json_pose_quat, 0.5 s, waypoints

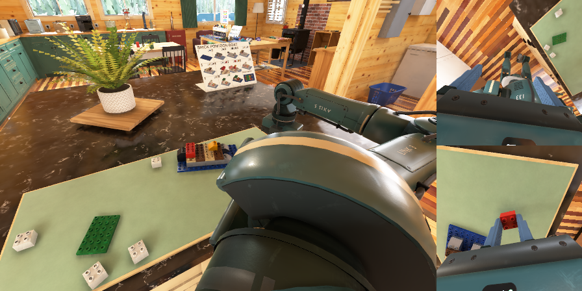R 125 -629 64, 0 0 -100, -96 29 0, 31. L 312 164 487, 0 0 -100, 0 -100 0, 110. Base. Head -64 35. Camera 68 -79 457, 36 -73 -57, -90 -44 0
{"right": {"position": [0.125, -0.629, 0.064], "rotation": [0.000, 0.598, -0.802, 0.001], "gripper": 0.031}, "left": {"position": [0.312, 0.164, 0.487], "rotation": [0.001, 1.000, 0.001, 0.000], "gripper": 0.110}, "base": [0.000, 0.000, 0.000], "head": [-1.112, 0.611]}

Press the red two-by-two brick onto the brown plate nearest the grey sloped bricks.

{"right": {"position": [0.190, -0.604, 0.106], "rotation": [0.000, 0.734, -0.680, 0.001], "gripper": 0.000}, "head": [-1.111, 0.611]}
